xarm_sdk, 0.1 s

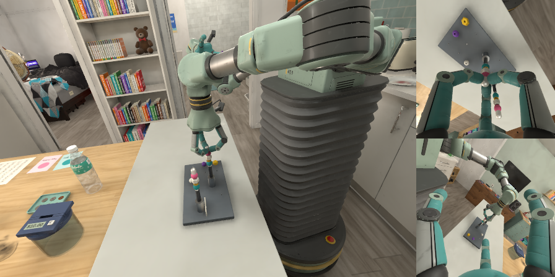R 398 -148 377, -10 99 -7, 98 11 13, 142, tips 0 -82 147, 71 41 147, -71 41 147. L 526 177 156, 0 0 -100, -93 37 0, 8, tips 0 12 131, 11 -6 132, -10 -5 131. Base. Camera 611 660 492, -16 -85 -51, -96 25 -11
right.set_servo_cartesian([397.5, -147.7, 376.9, 117.6, -81.4, 158.6])
right.set_gripper_position(850)
right.move_thumb(0.0, -81.8, 146.7)
right.move_index(70.7, 40.8, 146.7)
right.move_middle(-70.7, 40.8, 146.7)
left.set_servo_cartesian([525.6, 177.1, 155.7, 179.8, 0.0, -111.8])
left.set_gripper_position(46)
left.move_thumb(0.0, 11.7, 131.1)
left.move_index(10.9, -6.0, 131.6)
left.move_middle(-10.5, -4.5, 131.0)
base.move(0.0, 0.0, 0.0)

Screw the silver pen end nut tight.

right.set_servo_cartesian([397.2, -148.1, 377.0, 117.2, -81.4, 159.0])
left.set_servo_cartesian([525.2, 176.0, 157.1, 179.8, 0.1, -112.0])
left.set_gripper_position(0)
left.move_thumb(0.0, 11.7, 130.1)
left.move_index(9.9, -6.0, 131.6)
left.move_middle(-10.5, -3.5, 131.0)
base.move(-0.1, 0.0, 0.0)
